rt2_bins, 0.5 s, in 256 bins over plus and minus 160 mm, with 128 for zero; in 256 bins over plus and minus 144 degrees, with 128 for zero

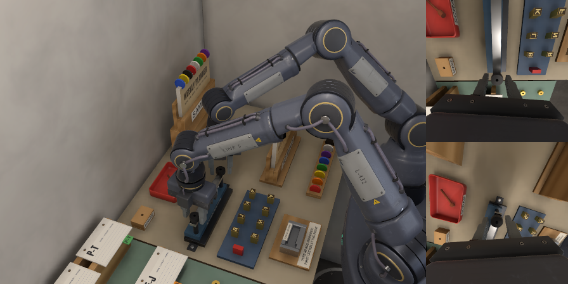R 534 -1 100, -1 0 -100, -94 -34 1, 37. L 545 174 101, 0 -1 -100, -99 16 0, 37. Base. Camera 247 808 962, 27 -70 -66, -94 -33 -3

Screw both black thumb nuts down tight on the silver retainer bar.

0 128 128 128 128 128 185 169 128 129 128 128 128 185 169 128 128 128
